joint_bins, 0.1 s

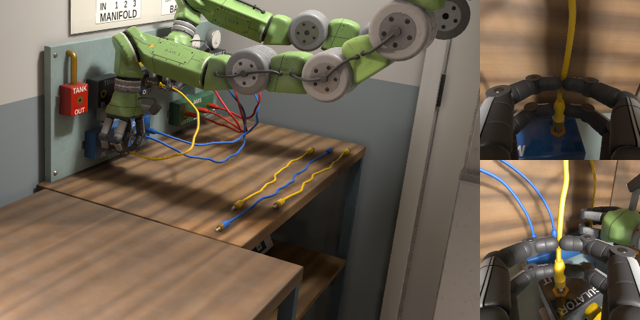R joints -14 60 21 25 69 -118 -30, 689 77 180, 1 50 -87, 1 87 50, 0, tips 18 -9 130, 18 7 129, -18 10 128, -18 -13 129. L joints 2 50 22 25 35 -120 -51, 688 247 54, -1 10 -99, -2 99 10, 0, tips 18 9 130, 18 -6 129, -18 -12 129, -18 11 129. Torso joints 694. Base. Camera -218 1524 589, 40 -86 -32, -89 -45 9

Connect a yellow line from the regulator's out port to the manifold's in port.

128 128 128 128 128 128 128 0 128 128 128 128 128 128 128 128 128 128 128 128 128 129 127 127 127 129 128 0 128 128 128 128 128 128 128 128 128 128 128 128 128 128 128 128
